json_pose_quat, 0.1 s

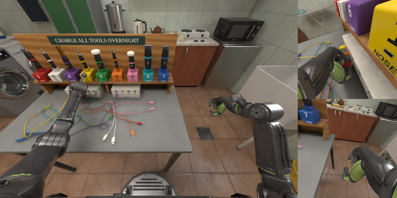R 447 -338 114, 17 42 -89, 96 -28 5, 17, tips 17 25 107, 17 69 107, 6 44 74, -10 40 66, -21 39 60. L 629 494 33, 42 2 -91, -2 -100 -3, 6, tips 18 -33 106, 18 -61 109, 6 -46 62, -10 -44 56, -22 -42 51. Base. Head 0 46. Camera 101 0 556, 70 0 -72, 0 -100 0
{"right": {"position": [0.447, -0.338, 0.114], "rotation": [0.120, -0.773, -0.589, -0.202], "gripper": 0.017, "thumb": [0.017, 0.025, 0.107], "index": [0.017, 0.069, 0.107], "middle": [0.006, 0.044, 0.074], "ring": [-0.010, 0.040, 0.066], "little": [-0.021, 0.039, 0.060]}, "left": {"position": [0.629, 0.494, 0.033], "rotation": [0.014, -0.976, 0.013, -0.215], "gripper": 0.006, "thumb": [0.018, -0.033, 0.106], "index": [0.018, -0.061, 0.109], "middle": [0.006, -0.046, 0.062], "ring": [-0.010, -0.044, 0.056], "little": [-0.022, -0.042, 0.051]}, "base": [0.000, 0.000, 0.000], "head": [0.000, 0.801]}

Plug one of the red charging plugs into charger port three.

{"right": {"rotation": [0.121, -0.773, -0.589, -0.202], "little": [-0.022, 0.040, 0.059]}, "left": {"position": [0.634, 0.493, 0.035], "rotation": [0.013, -0.976, 0.015, -0.217], "gripper": 0.000, "thumb": [0.021, -0.054, 0.093], "index": [0.023, -0.038, 0.094], "middle": [0.006, -0.046, 0.063], "little": [-0.022, -0.043, 0.050]}, "base": [0.000, 0.000, -0.001], "head": [-0.002, 0.800]}
